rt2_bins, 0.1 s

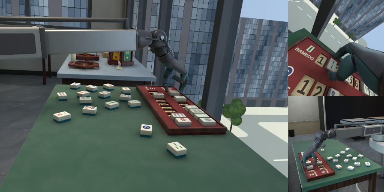R 842 389 50, -1 0 -100, 98 19 -1, 51, tips 15 12 122, 24 78 123, 7 78 124, -8 28 67, -17 31 58. Base. Camera 669 -642 306, 4 96 -28, 100 -2 9

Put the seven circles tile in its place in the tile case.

0 120 126 134 128 128 133 93 128 129 128 128 128 128 128 128 128 128 129 131 128 128 130 128 128 128
